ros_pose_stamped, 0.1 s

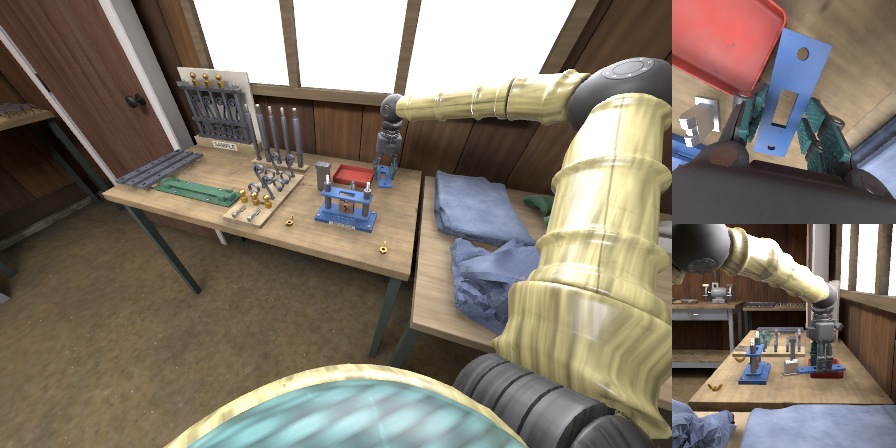R 792 -495 69, -1 0 -100, -43 -90 0, 50. Base. Head -21 42. Camera 128 -32 514, 69 -27 -67, -37 -93 0
pose: {position: {x: 0.7920, y: -0.4952, z: 0.0685}, orientation: {x: -0.975, y: 0.221, z: 0.004, w: 0.000}}
gripper: {position: 0.0496}
base: {forward: 0.0000, left: 0.0000, turn_left: 0.000}
head: {pan: -0.375, tilt: 0.739}

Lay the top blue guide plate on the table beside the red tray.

pose: {position: {x: 0.8114, y: -0.5293, z: 0.0457}, orientation: {x: -0.947, y: 0.322, z: 0.000, w: 0.000}}
gripper: {position: 0.0360}
